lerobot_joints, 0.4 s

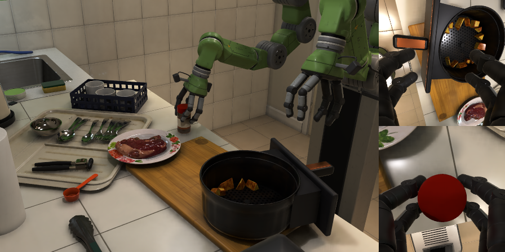R joints -6 -25 77 60 137 111 -111, 547 -176 59, 35 -8 -93, -19 -98 1, 39, tips 18 -27 147, 18 28 147, -18 25 147, -18 -24 147. L joints 17 -11 89 61 105 165 -99, 518 331 248, 33 10 -94, 94 -12 32, 70, tips 19 43 146, 18 -43 146, -18 -43 146, -18 43 147. Torso joints 757. Camera 1182 883 622, -47 -77 -44, -85 53 -1
{"right_j1.pos": -6.0, "right_j2.pos": -25.4, "right_j3.pos": 76.6, "right_j4.pos": 60.5, "right_j5.pos": 137.3, "right_j6.pos": 111.4, "right_j7.pos": -110.5, "right_grip.pos": 31, "right_thumb_x.pos": 18.4, "right_thumb_y.pos": -26.9, "right_thumb_z.pos": 146.6, "right_index_x.pos": 18.4, "right_index_y.pos": 27.7, "right_index_z.pos": 146.8, "right_middle_x.pos": -18.4, "right_middle_y.pos": 25.3, "right_middle_z.pos": 146.7, "right_ring_x.pos": -18.4, "right_ring_y.pos": -24.2, "right_ring_z.pos": 147.0, "left_j1.pos": 17.2, "left_j2.pos": -11.0, "left_j3.pos": 89.2, "left_j4.pos": 60.6, "left_j5.pos": 105.0, "left_j6.pos": 165.1, "left_j7.pos": -98.5, "left_grip.pos": 56, "left_thumb_x.pos": 18.7, "left_thumb_y.pos": 43.4, "left_thumb_z.pos": 146.2, "left_index_x.pos": 18.4, "left_index_y.pos": -42.8, "left_index_z.pos": 146.3, "left_middle_x.pos": -18.4, "left_middle_y.pos": -42.9, "left_middle_z.pos": 146.1, "left_ring_x.pos": -18.4, "left_ring_y.pos": 43.0, "left_ring_z.pos": 147.0, "t1.pos": 757.3}

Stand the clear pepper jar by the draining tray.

{"right_j1.pos": -5.4, "right_j2.pos": -22.7, "right_j3.pos": 81.3, "right_j4.pos": 57.7, "right_j5.pos": 134.0, "right_j6.pos": 117.9, "right_j7.pos": -115.1, "right_grip.pos": 15, "right_thumb_x.pos": 18.4, "right_thumb_y.pos": -14.4, "right_thumb_z.pos": 143.4, "right_index_x.pos": 18.4, "right_index_y.pos": 11.5, "right_index_z.pos": 142.3, "right_middle_x.pos": -18.4, "right_middle_y.pos": 8.3, "right_middle_z.pos": 141.6, "right_ring_x.pos": -18.4, "right_ring_y.pos": -9.5, "right_ring_z.pos": 142.4, "left_j1.pos": 17.1, "left_j2.pos": -11.0, "left_j3.pos": 89.1, "left_j4.pos": 60.6, "left_j5.pos": 105.0, "left_j6.pos": 165.1, "left_j7.pos": -98.5, "left_grip.pos": 56, "left_thumb_x.pos": 18.7, "left_thumb_y.pos": 43.5, "left_thumb_z.pos": 146.2, "left_index_x.pos": 18.4, "left_index_y.pos": -42.9, "left_index_z.pos": 146.2, "left_middle_x.pos": -18.4, "left_middle_y.pos": -43.2, "left_middle_z.pos": 145.8, "left_ring_x.pos": -18.4, "left_ring_y.pos": 43.3, "left_ring_z.pos": 147.0, "t1.pos": 757.3}
